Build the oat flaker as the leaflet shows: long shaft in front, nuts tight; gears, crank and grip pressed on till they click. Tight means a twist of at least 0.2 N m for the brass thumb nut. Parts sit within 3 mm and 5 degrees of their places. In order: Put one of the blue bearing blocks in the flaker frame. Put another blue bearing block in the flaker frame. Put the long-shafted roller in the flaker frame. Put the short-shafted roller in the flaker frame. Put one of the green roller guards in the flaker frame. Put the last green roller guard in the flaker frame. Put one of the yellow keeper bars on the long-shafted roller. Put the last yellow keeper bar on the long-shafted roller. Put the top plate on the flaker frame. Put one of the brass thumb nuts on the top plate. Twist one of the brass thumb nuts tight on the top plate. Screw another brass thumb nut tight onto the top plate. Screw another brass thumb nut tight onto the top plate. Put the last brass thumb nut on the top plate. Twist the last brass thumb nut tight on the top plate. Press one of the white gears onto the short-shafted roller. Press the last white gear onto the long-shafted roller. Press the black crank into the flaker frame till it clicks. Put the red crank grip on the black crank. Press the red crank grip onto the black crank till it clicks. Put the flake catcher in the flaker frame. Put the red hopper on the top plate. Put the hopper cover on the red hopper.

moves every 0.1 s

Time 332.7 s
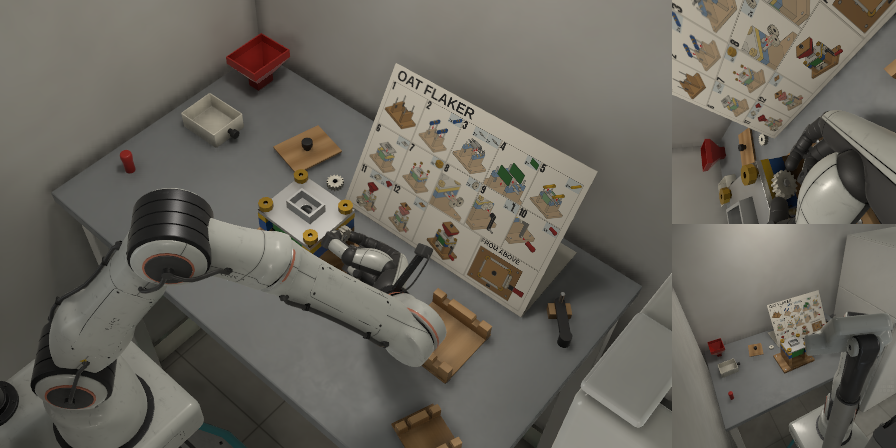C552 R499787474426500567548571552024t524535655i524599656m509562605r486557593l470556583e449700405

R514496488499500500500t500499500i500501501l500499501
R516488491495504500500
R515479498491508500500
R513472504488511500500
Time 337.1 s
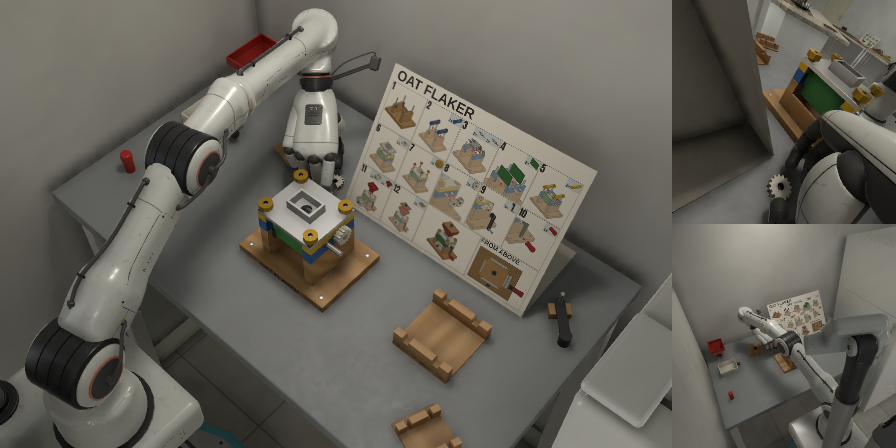C552 R496811527514599496484499401026t524534655i524599657m509562605r486557594l469555584e438736472

R500508498501500500500
R500502499
hold
hold
hold
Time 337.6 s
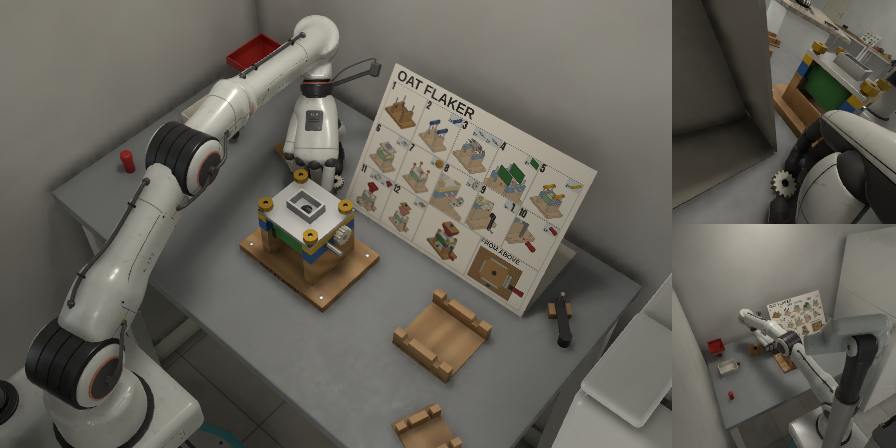C552 R496813526514599497484499401026t524534655i524599657m509562605r486557594l469555584e438735472

R499501499
R500502499
R500503499
R500502498
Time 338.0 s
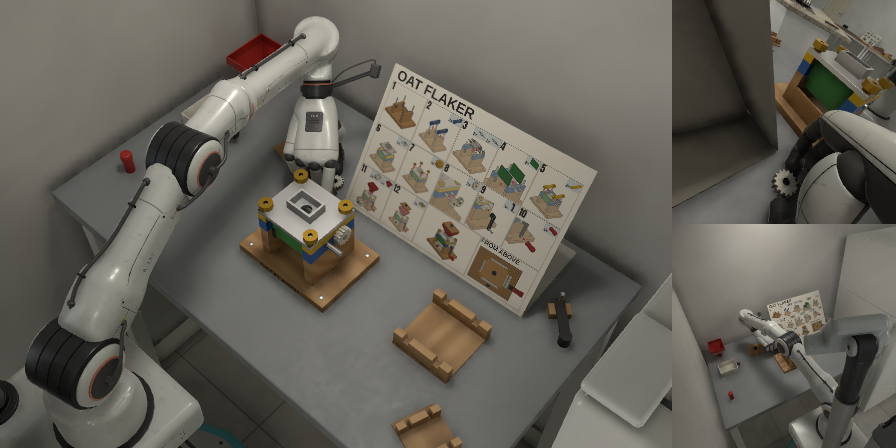C552 R496814527514599497484499401026t524534655i524599656m509562605r486557594l469555584e438736472

R500499499
hold
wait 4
Rt500502500i500499500
R499499499t501506500i501495500
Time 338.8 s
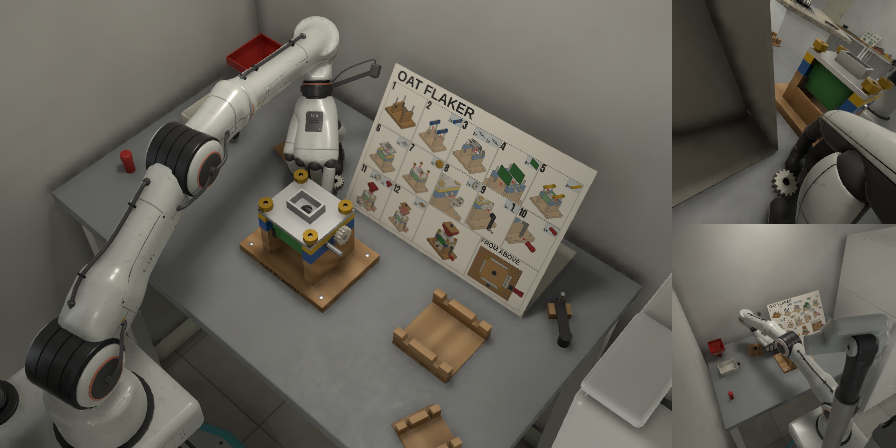C552 R496814527514599497484499401025t524534655i524599657m509562605r486557594l469555584e438736472

hold
Ri500495500
Rt500502500i500495500
Ri500495500
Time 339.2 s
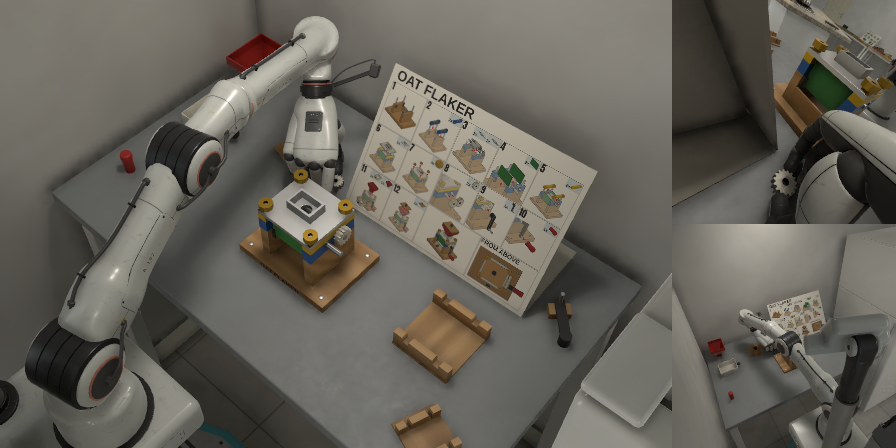C552 R496814527514599497484499401016t524540655i524593657m509562605r486557594l469555584e438736472

Rt500502500i501495500
R500500498t499499499i500499499
Rt500502499i501497498m500500498r500500498l501501498
Rt501504498i501496497m500499495r500500496l501501496
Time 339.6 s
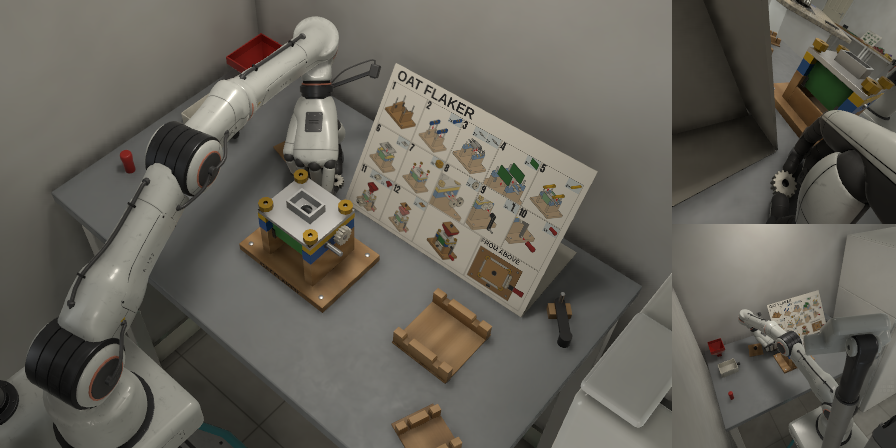C552 R496814527514599497484499401016t524540654i525591656m509562605r486557593l469555584e438736472

R500500499r500500496l502501496
Rt501506499i501494499m500500495r500500496l501501496
R499500499t500506499m500500496r500500496l501501497
Rm500500496r500501496l500501497
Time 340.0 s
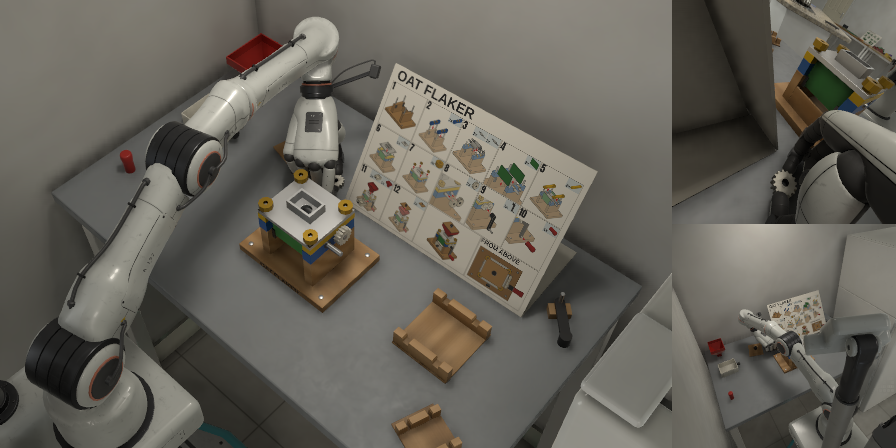C552 R496814527514599497484500401014t525541654i525590656m509562598r486557588l470557579e438736472

R500501499m500500496r500501496l500501497
Ri500495498m500500496r500501496l500501497
Rm500500496r500501496l500501497
Rt501505498m500501496r500501496l500501497
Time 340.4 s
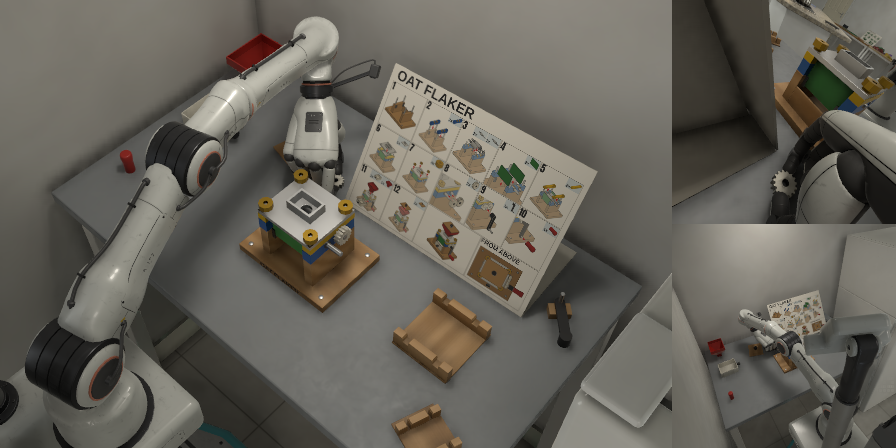C552 R496814527514599497484500401014t524541654i525589656m509562593r486558583l469558575e438736472

hold
Rt501506498i501494498m500502498r499502498
Rt502512496i502489495m500501501r499502500l501500501
Rt502520493i503482492
Rt503521492i504481491m500500501r500501500l501500500
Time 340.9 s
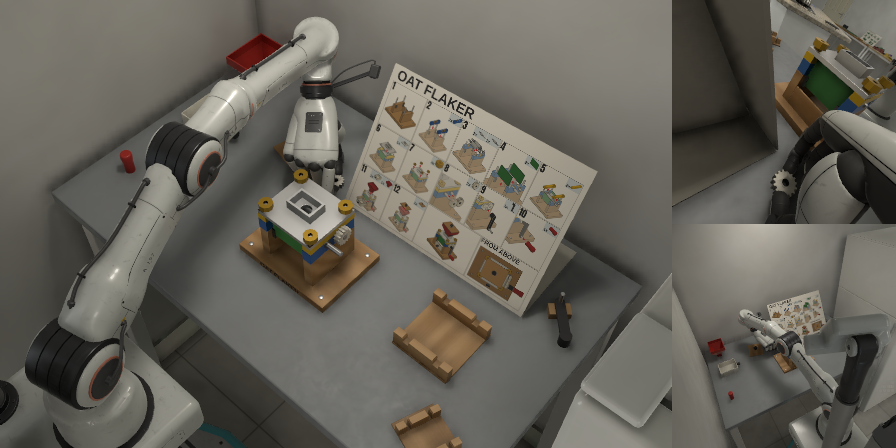C552 R496815527514599497484499401014t525541654i525589656m509564591r486560581l469559573e438736472

Rt502521492i504480491m500500499r500501499l500500499
Rm500500498
hold
R500499499
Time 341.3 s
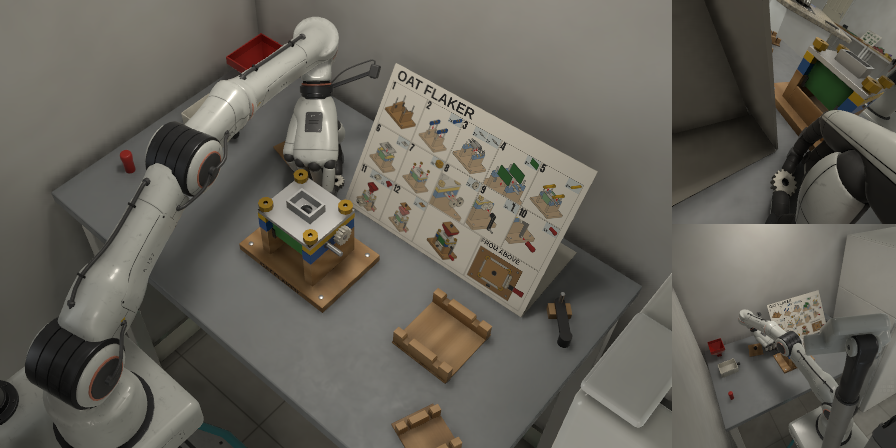C552 R496815527514599497484499401013t525542654i526589656m509564590r486561580l469559573e438736472

R500492499
R500482499
R497471505502497499500
R495463513504494497500
